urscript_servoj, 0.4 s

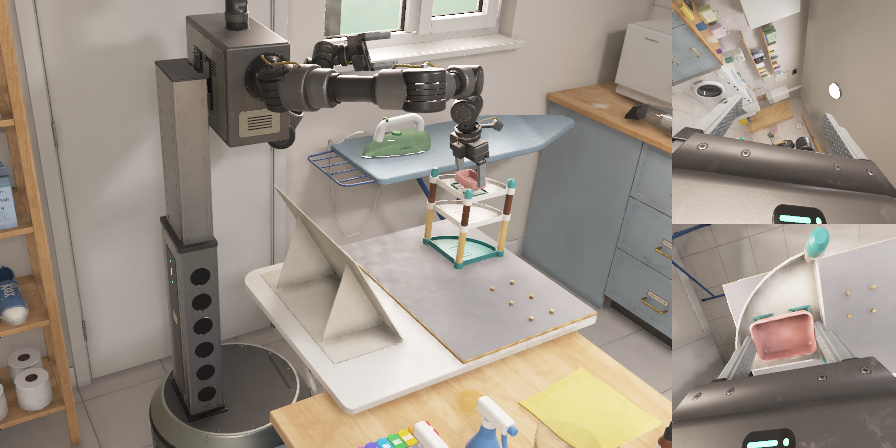R joints 109 56 -115 97 -70 1 -53, 560 -440 1157, 22 1 -97, 6 -100 0, 79. L joints 28 -5 -25 133 -23 -54 -92, 522 -29 1398, 76 -62 20, -46 -29 84, 110. Torso joints 921. Base. Camera -623 -1908 2010, 41 77 -48, 89 -44 4
servoj([1.9019, 0.9816, -2.0018, 1.7012, -1.2162, 0.0236, -0.9175]) # right
rq_move(72) # right
servoj([0.4808, -0.0937, -0.4310, 2.3192, -0.3992, -0.9470, -1.6108]) # left
rq_move(0) # left
set_torso([0.921])
set_base([0.000, 0.000, 0.0000])

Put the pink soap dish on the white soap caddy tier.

servoj([1.8655, 0.9840, -2.0043, 1.7013, -1.1847, -0.0015, -0.9197]) # right
rq_move(94) # right
servoj([0.4814, -0.0928, -0.4312, 2.3198, -0.3999, -0.9474, -1.6092]) # left
set_base([0.000, 0.000, -0.0002])
